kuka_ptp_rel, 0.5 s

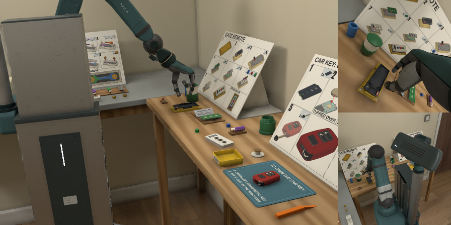R joints 88 15 131 -3 -5, 88 -468 73, -5 -2 -100, 10 -99 1, 20, tips 15 21 124, 15 68 126, 6 43 74. Torso joints 549. Base. Camera -1419 -207 514, 94 -12 -32, -15 -99 -7

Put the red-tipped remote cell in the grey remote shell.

PTP_REL {A1 -0.13, A2 -2.39, A3 -0.95, A4 3.78, A5 -0.87}
GRIP(15.5)
SET_thumb({thumb_x -0.1, thumb_y -1.2, thumb_z 0.1})
SET_index({index_x 0.1, index_y -0.4, index_z 0.0})
SET_middle({middle_x 0.1, middle_y 0.0, middle_z 0.6})
